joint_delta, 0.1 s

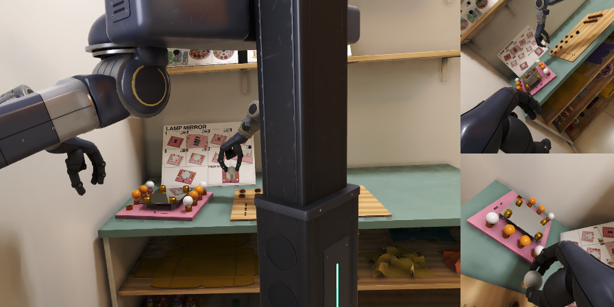R joints 75 50 -66 82 69 -74 -40, 498 -382 133, 0 0 -100, 85 53 -1, 26, tips 15 27 124, 25 67 126, 6 68 125, -10 42 57, -22 41 52. L joints 96 77 -90 126 104 -59 -36, 340 208 243, 7 -12 -99, -50 86 -14, 41, tips 15 -19 124, 24 -75 125, 6 -74 125, -10 -40 66, -21 -39 60. Torso joints 618. Base. Camera -475 501 460, 73 -66 -20, -68 -73 -6

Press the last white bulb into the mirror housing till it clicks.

R437492485524429546637485t504534486i497482494m500483493r500500500l500500500 L501499499500500500499499t500500500i500500500m500500500r500500500l500500500 B500500500
